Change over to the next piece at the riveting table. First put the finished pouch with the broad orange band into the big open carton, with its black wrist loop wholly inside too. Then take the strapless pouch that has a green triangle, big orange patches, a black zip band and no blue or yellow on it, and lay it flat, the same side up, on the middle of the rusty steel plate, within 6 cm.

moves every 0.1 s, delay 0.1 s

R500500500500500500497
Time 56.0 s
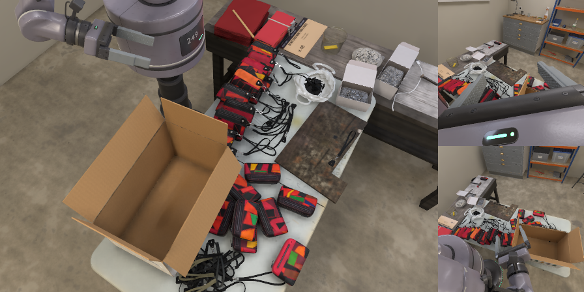C558 R456650414594534496506472404110e419565459

R505501501500501502500
R513503503501502504494
R522505506502503507500
R529507508503504509500
R533508509503505511500
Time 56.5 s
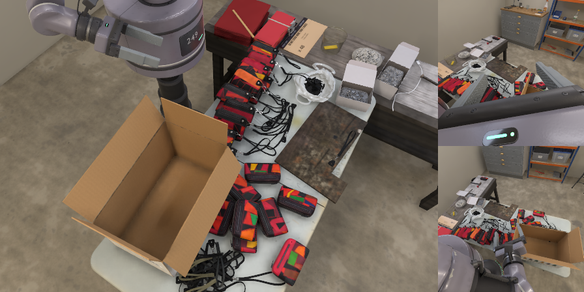C558 R465652417590543493505475403104e426559463

R535508510504506512495
R537509511504506512500
R537509512503506512497
R535509512503506512500
R534509513503506512497
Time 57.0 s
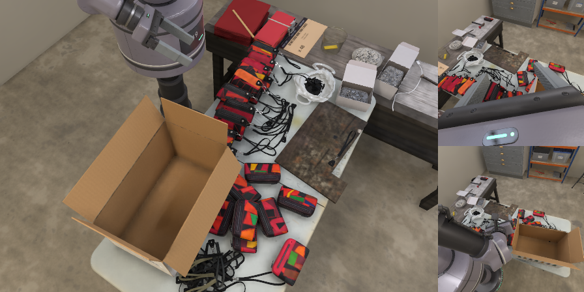C558 R483657422579560488499482402096e439551472

R534509513502506512500
R533509514502506511497
R531509515502506510500
R530509515502506510497
R530509516502507510500
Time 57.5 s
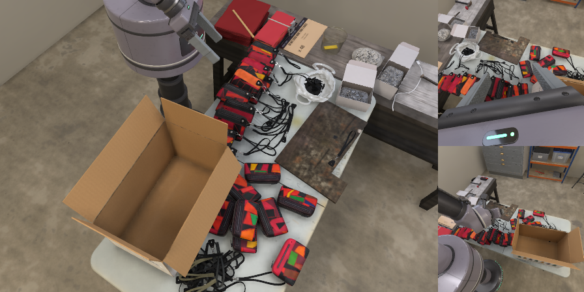C558 R501662429563576484492486401087e451546485

R529509518501507509497
R527510519500506509500
R525511519500506508500
R524510519500506507500
R522511521500506507495
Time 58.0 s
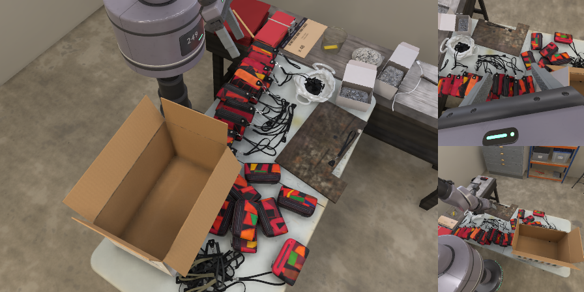C558 R517669440545587477481485403084e460544493

R520511522499506506500
R518511523499505505497
R516512524499505505500
R514513524498506505497
R512514526498506504500
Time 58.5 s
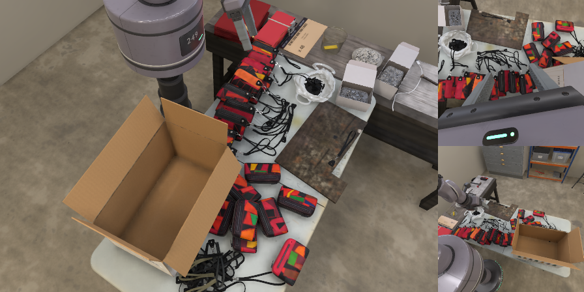C558 R525675451532590471473480406073e467545494

R511514529497506503497
R509515531497506502500
R508516533497506502497
R506518535496507502500
R505519537495507502500
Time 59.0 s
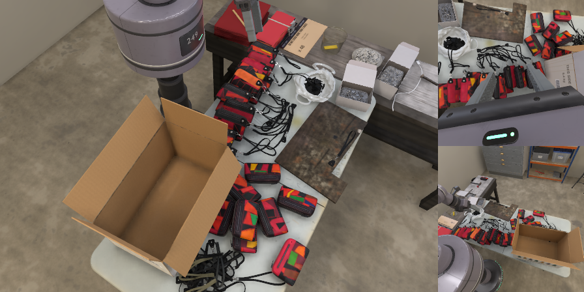C558 R531684469522589460462470413067e484550502

R503521540495507502500
R501522542495507501495
R500523544494507500500
R498524545494507499497
R497523542494507499500
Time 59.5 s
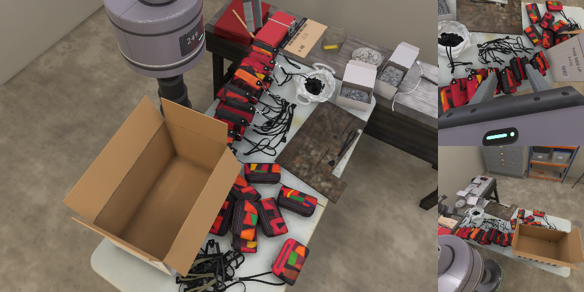C558 R532695490515584448452460422059e499559517

R497521536495506499497
R498516526497504499500
R498510516499502499500
R499505507
hold
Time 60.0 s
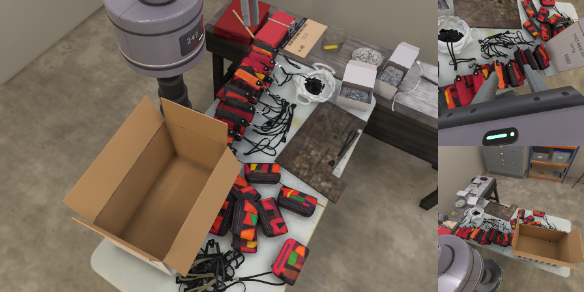C558 R530703504513579440445455430056e506571537

R500500500
hold
hold
R500502500
R500506500e501506501
R500511500e500512500
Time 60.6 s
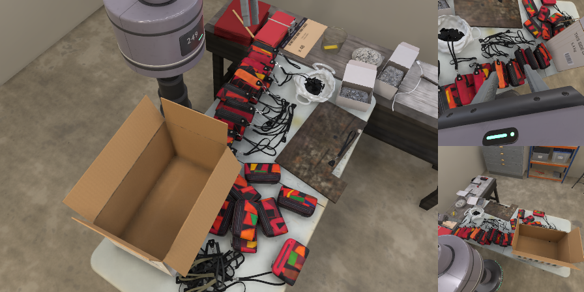C558 R530704505513580441445456429056e507572537

R500516500e499517500
R500521500e501521500
R500525500e503525502
R500524500e503524502
R500519500e500520500
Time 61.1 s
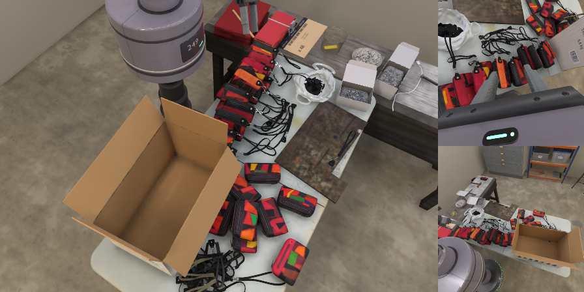C558 R530715505512579441445456429056e508584538

R500518500e499519500
R500520500e500520500
R500519500e500520500
R500518500e499519500
R500519500e500520500
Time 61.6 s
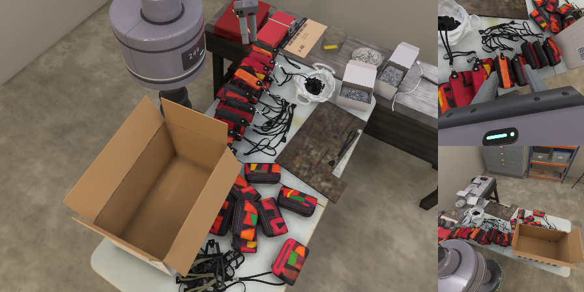C558 R530724505512580441445456429056e508592538

R500519500e500520500
R500518500e499519500
R500519500e500520500
R500520500e501521501
R500519500e500520500
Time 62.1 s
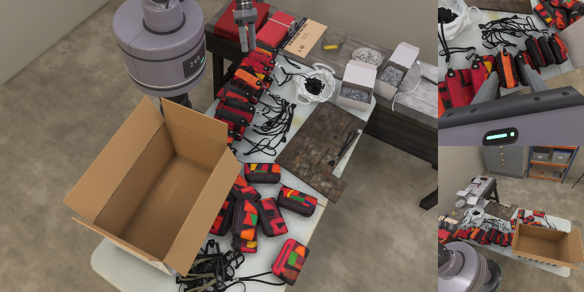C558 R530735505512580441445456429056e508602538

R500518500e499519500
R500519500e500520500
R500520500e500520500
R500520500e500521500
R500519500e499520500
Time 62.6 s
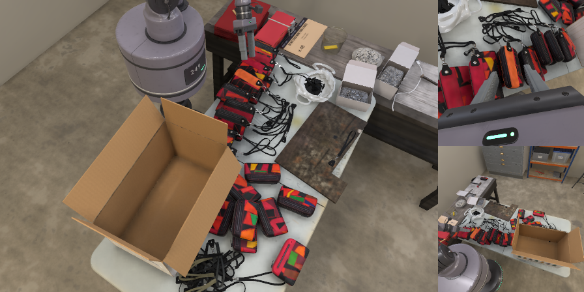C558 R530747505512580441445456429056e508615538

R500516500e498518499
R500512500e496514498
R500507500e497508499
hold
hold
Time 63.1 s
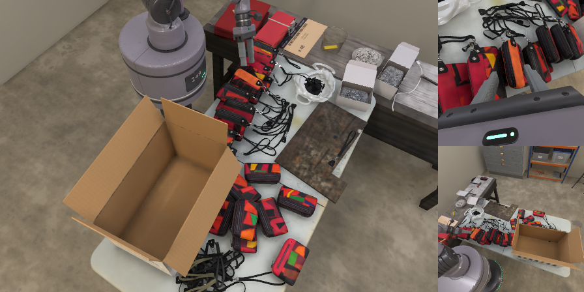C558 R530753505513580441445456429056e506621537

R500504498496500502500
R501507495493500505500
R501510492490500508500
R500512490488500509500
R500513489488499508500
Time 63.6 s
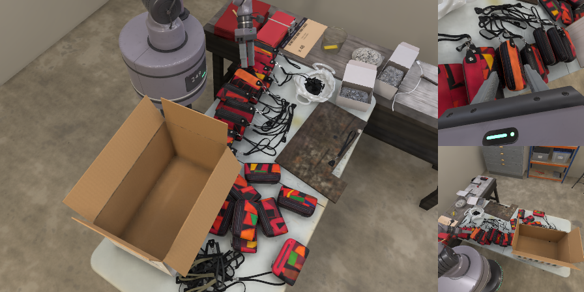C558 R531756502506573432449443435056e513630541

R500512488491499506500
R500511488496500503500
R501511488499500501500
R501511488
R500509490
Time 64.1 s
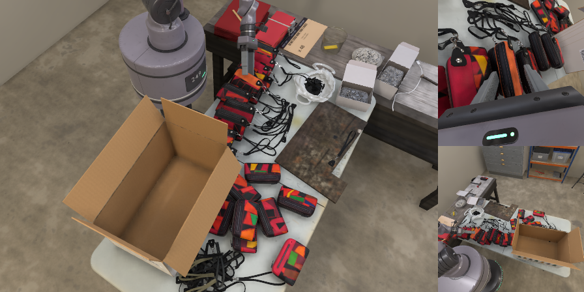C558 R531762496500565424455433442056e518639541

R499505494
hold
hold
R500500501500500500497
hold
hold
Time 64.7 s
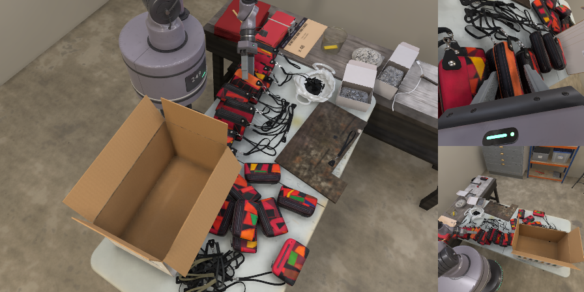C558 R531764493500565424455433441056e520641540

hold
hold
R500500500500500500497
hold
R500500500500500500497
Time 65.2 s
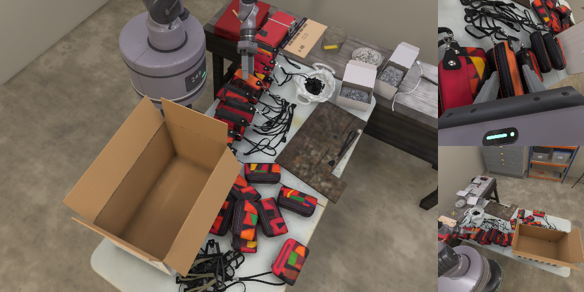C558 R531764493500565424455433441050e520641540

hold
R500500500500500500497
hold
R500500500500500500497
hold
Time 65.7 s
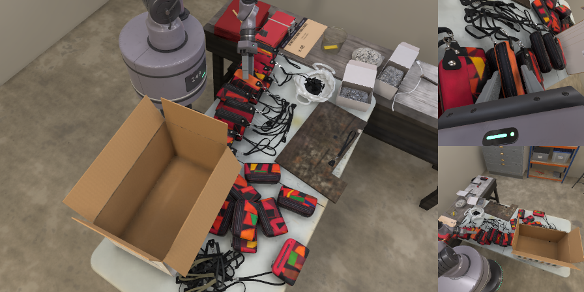C558 R531764493500565424455433441041e520641540

R500500500500500500497
hold
R500500500500500500497
hold
R500500500500500500497
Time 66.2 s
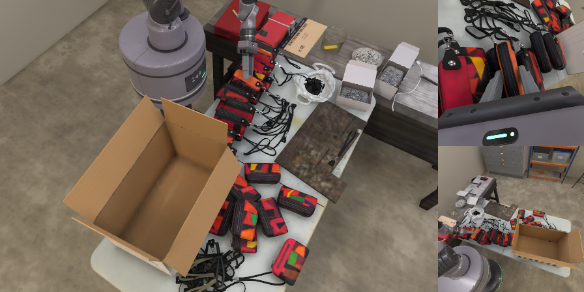C558 R531764493500565424455433441035e520641540

hold
R500500500500500500497
hold
R500500500500500500497
hold
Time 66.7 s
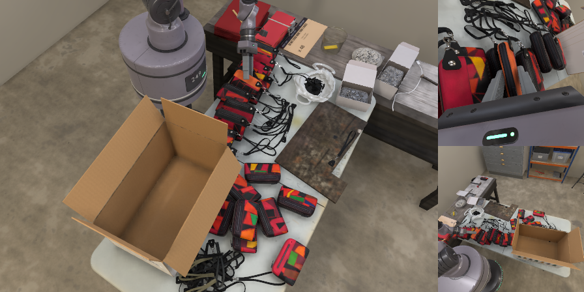C558 R531764493500565424455433441027e520641540

R500500500500500500497
hold
R500500500500500500497
hold
R500500500500500500497
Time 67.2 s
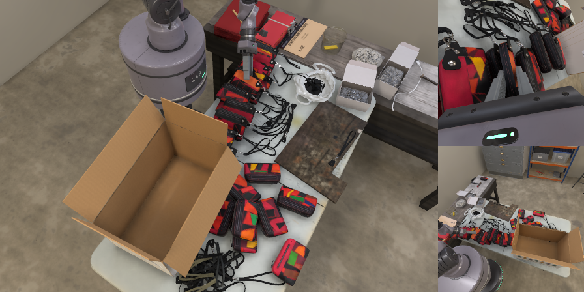C558 R531764493500565424455433441023e520641540

hold
hold
R501499501
R505493505
R508485509
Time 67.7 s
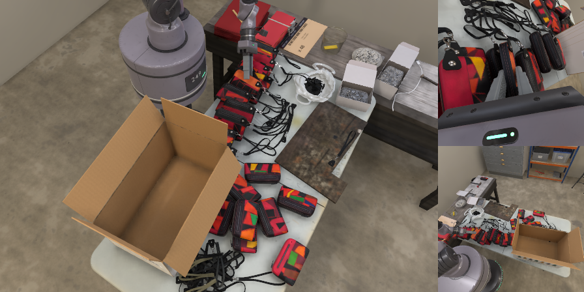C558 R531763494500565424455433441021e519640540

R509479509
R508475505500501499497
R506468495501501500500
R503462485502501500500
R500460477502501499500
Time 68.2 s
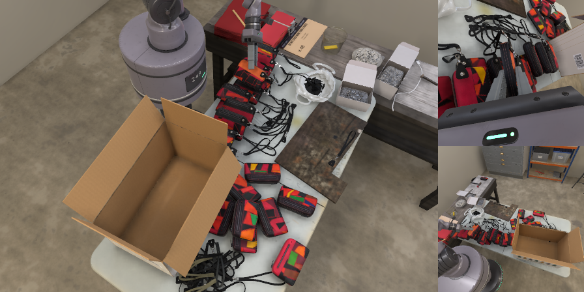C558 R535749495500567426454434441021e514630537

R497460473502502499500
R496461471502502500500
R495462469501502499500
R494462468501502499500
R494464468501502499500
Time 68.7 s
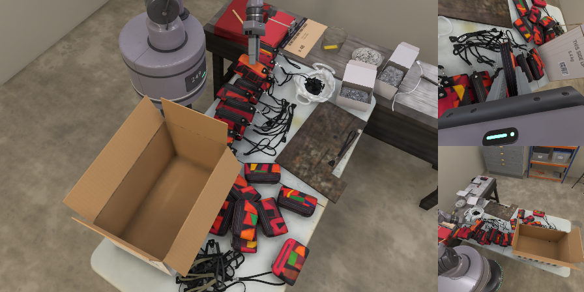C558 R533728480500571429451438438020e500610521

R494469471
R494475476499501499500
R496483484499501499500
R498490490
R499496495
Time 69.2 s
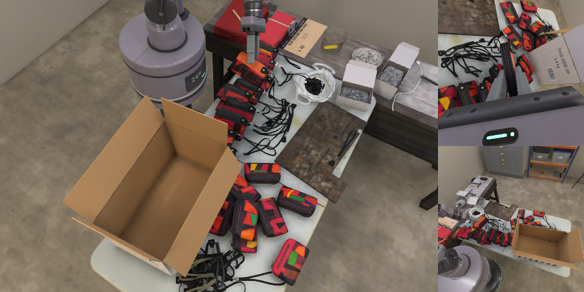C558 R530715467500572431449440438020e485600511

hold
hold
hold
hold
hold
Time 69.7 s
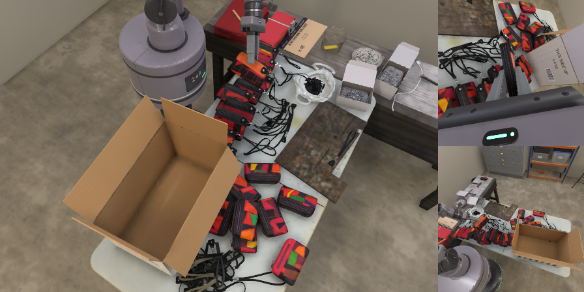C558 R530714467499571430449440439020e485600511

hold
hold
hold
hold
hold
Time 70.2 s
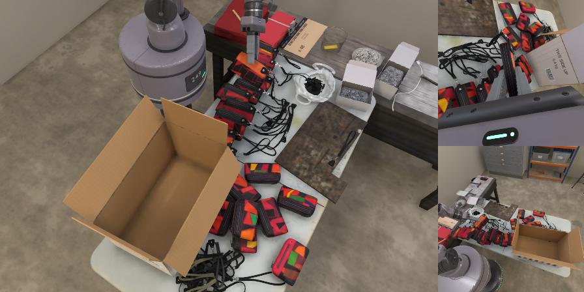C558 R530714467499571430449440439020e485600511

hold
hold
hold
hold
hold
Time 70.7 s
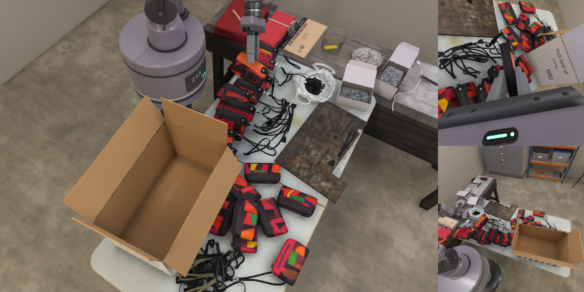C558 R530714467499571430449440439020e485600511

hold
hold
hold
hold
hold
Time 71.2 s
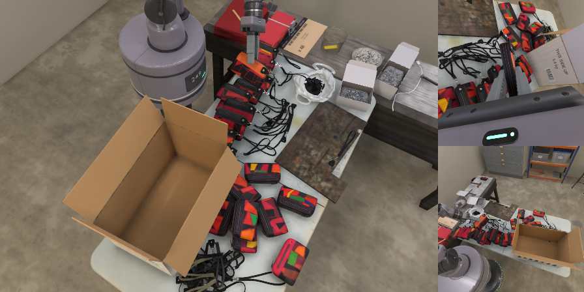C558 R530714467499571430449440439020e485600511

hold
hold
hold
hold
hold
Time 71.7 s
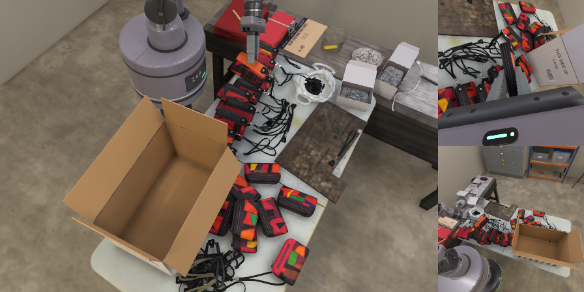C558 R530714467499571430449440439020e485600511

R499492490500501500500
R497483479500501499500
R494474467500502498500
R492468460500503498500
R491465456500503499500
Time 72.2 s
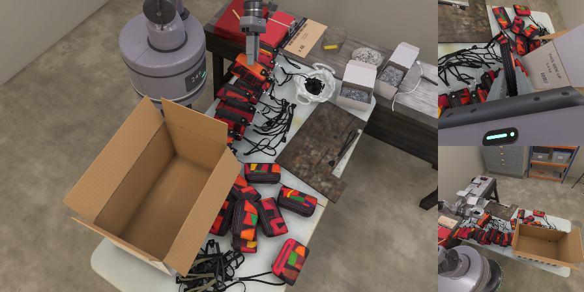C558 R528704454499572431446442440020e475596506

R490465453499503499500
R489465452498503498500
R488466451498504498500
R486468451499504498500
R484471450499504498500
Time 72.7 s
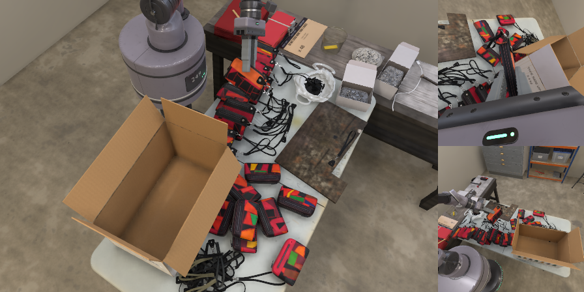C558 R522688431497572431441443443020e464594503

R481473450499504498500
R479475450499504499500
R476478450499505499500
R473482450499505499500
R469486451500506499500
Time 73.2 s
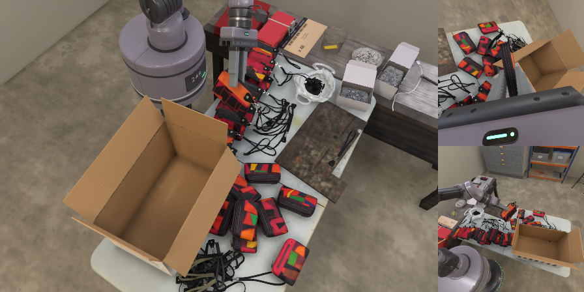C558 R510675404494573432435446447020e460593499

R465491453501506499500
R461496455502506499500
R458501457502506499500
R455506460502507500500
R454509463502507500500
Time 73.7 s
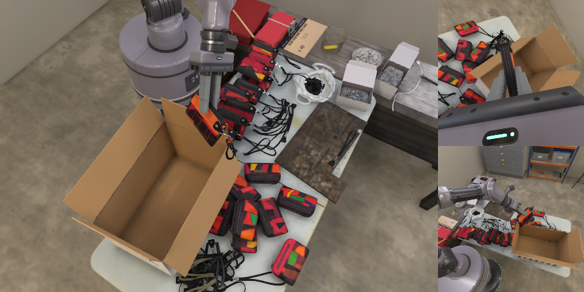C558 R487673378488577438427450453020e460596487

R453513466502506500500
R453518467503506500500
R454523469503506501500
R457528470502505501500
R461534471501505501500
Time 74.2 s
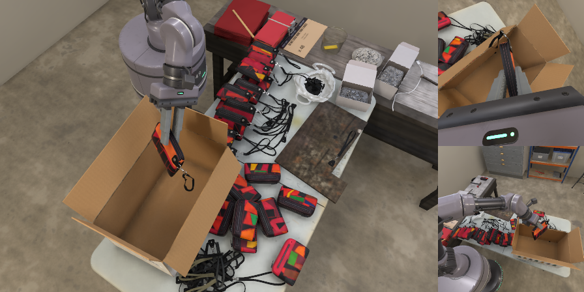C558 R465682362482581444423453457020e459599475

R467541472501504502500
R475547473500503503500
R482550475499502503500
R488551479497501503500
R492550482497500503500
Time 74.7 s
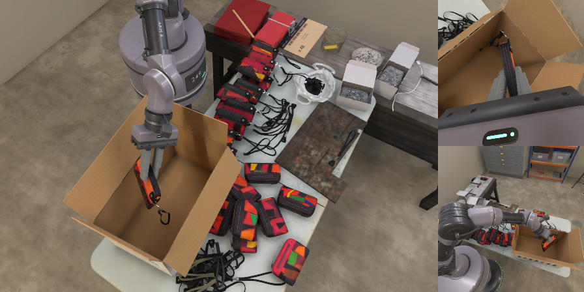C558 R450706348476581446422451461020e457610456

R495547486497499502500
R495543489497498502500
R496540492
R498538493498498501500
R498536494498498501500
